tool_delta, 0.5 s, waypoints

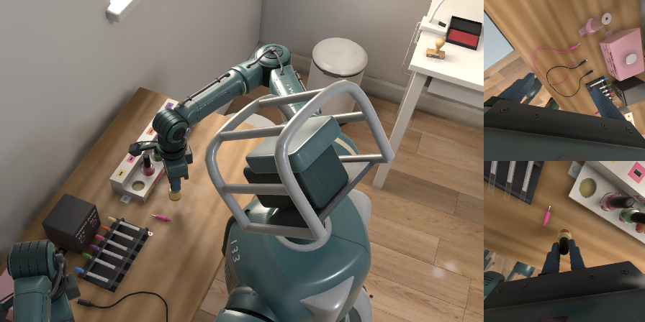R -115 1138 833, 1 100 -1, -32 1 95, 18. L -281 990 415, 1 100 0, -42 0 91, 110. Base. Camera 1234, 4 78 62, 100 -5 0

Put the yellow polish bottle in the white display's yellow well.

R514512478500499422482
